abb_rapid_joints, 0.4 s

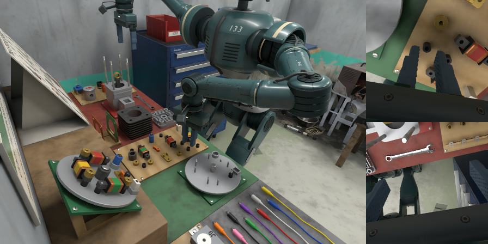R joints -15 120 28 117 -59 86 -142, 356 -322 259, 0 0 -100, 0 -100 0, 110. L joints 88 44 -102 119 -98 79 -89, 379 148 42, 0 0 -100, 26 -96 0, 22. Torso joints 356. Base. Camera 805 614 525, -54 -64 -54, -78 62 5
T_ROB_R: MoveAbsJ [-14.6,120.3,28.3,117.4,-59.0,86.0,-142.3], vmax, fine, tool0;
T_ROB_R: g_MoveTo 110.0;
T_ROB_L: MoveAbsJ [88.1,43.6,-102.2,118.6,-97.9,78.9,-88.7], vmax, fine, tool0;
T_ROB_L: g_MoveTo 21.9;
Set_torso [355.7];
Set_base [0.0,0.0,0.0];

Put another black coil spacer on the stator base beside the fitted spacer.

T_ROB_L: MoveAbsJ [87.0,43.3,-102.8,118.1,-99.2,78.0,-89.2], vmax, fine, tool0;
Set_base [-0.2,0.2,0.0];
